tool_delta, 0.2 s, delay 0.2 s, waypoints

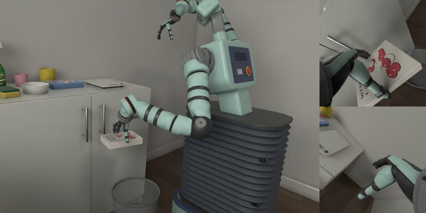R 26 -54 1410, 0 100 0, -73 0 68, 81, tips 13 -10 103, 18 89 104, 3 90 105. L -144 409 990, 0 100 0, 55 0 -83, 81, tips 13 19 99, 18 -98 99, 4 -99 100. Camera 1039, 2 25 97, 100 -7 0

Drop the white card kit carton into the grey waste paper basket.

R500500500500500500500 L522492547500500495500t501474507i499518505m500508502
